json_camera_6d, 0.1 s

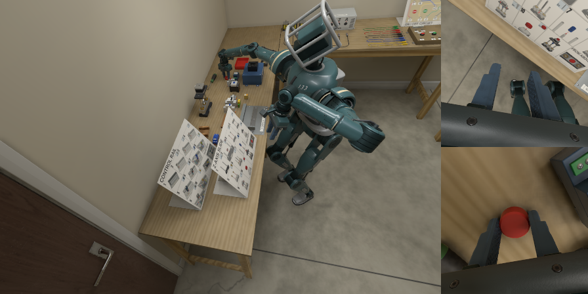R 53 -597 1881, 16 62 77, 79 39 -48, 36. L 225 -60 986, -15 66 73, -17 -75 64, 35. Base. Camera 1912, -16 -63 -76
{"right": {"position": [0.053, -0.597, 1.881], "rotation": [0.591, -0.685, 0.426, 0.790, 0.386, -0.476], "gripper": 0.036}, "left": {"position": [0.225, -0.060, 0.986], "rotation": [-0.974, 0.026, -0.223, -0.167, -0.748, 0.643], "gripper": 0.035}, "base": [0.000, 0.000, 0.000]}

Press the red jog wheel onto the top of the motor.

{"right": {"position": [0.053, -0.596, 1.881], "rotation": [0.592, -0.685, 0.425, 0.790, 0.387, -0.476], "gripper": 0.000}, "left": {"position": [0.224, -0.060, 0.986], "rotation": [-0.974, 0.026, -0.223, -0.167, -0.748, 0.643], "gripper": 0.035}, "base": [0.000, 0.000, 0.000]}
